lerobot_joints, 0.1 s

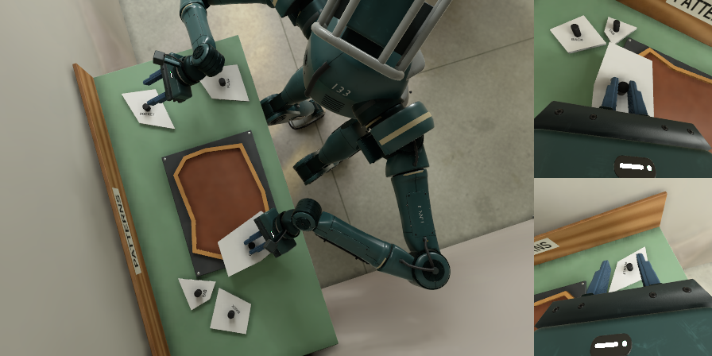R joints 62 40 -50 126 -157 110 68, 516 -214 140, 79 -25 -56, -31 -95 0, 46. L joints 96 72 -96 131 -132 67 69, 492 271 86, 74 0 -67, 0 -100 -1, 18. Torso joints 293. Base. Camera 438 234 1154, -7 -9 -99, -86 51 1
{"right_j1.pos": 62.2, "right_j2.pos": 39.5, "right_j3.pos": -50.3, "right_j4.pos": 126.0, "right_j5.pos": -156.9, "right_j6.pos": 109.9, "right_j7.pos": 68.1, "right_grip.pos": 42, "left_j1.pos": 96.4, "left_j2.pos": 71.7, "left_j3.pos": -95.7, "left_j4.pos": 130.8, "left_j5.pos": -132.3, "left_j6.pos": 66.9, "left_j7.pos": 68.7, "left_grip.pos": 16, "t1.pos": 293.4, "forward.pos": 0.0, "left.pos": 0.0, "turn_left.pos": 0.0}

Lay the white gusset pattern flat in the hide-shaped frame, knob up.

{"right_j1.pos": 67.9, "right_j2.pos": 36.4, "right_j3.pos": -58.6, "right_j4.pos": 119.7, "right_j5.pos": -157.2, "right_j6.pos": 114.9, "right_j7.pos": 77.4, "right_grip.pos": 42, "left_j1.pos": 96.6, "left_j2.pos": 73.0, "left_j3.pos": -95.8, "left_j4.pos": 130.5, "left_j5.pos": -128.0, "left_j6.pos": 58.3, "left_j7.pos": 58.5, "left_grip.pos": 1, "t1.pos": 292.9, "forward.pos": -0.2, "left.pos": 0.2, "turn_left.pos": 0.0}
